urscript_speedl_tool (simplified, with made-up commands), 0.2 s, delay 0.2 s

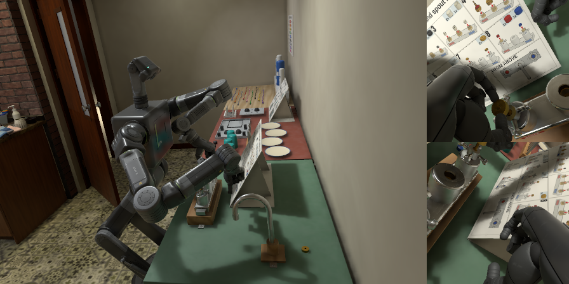R 6 622 1046, 0 100 0, 17 0 99, 23, tips 16 21 107, 16 73 108, 6 44 74, -10 40 66, -21 39 60. L -88 593 1235, 0 100 0, -100 0 5, 9, tips 19 -29 107, 19 -63 108, 6 -45 63, -10 -43 56, -22 -42 51. Base. Camera 747, -4 36 93, 99 11 0

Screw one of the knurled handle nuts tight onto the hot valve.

right: speedl(in_tool([0.000, 0.000, 0.000, 0.00, 0.00, 0.00]), a=5)
right: rq_move(194)
right: set_thumb([0.000, 0.000, 0.000])
right: set_index([0.000, 0.000, 0.000])
right: set_middle([0.000, 0.000, 0.000])
right: set_ring([0.000, 0.000, 0.000])
right: set_little([0.000, 0.000, 0.000])
left: speedl(in_tool([0.001, -0.001, 0.019, 0.00, 0.00, 0.00]), a=5)
left: rq_move(255)
left: set_thumb([0.000, 0.000, 0.000])
left: set_index([0.000, 0.000, 0.000])
left: set_middle([0.000, 0.000, 0.000])
left: set_ring([0.000, 0.000, 0.000])
left: set_little([0.000, 0.000, 0.000])
set_base([0.000, 0.000, 0.00])
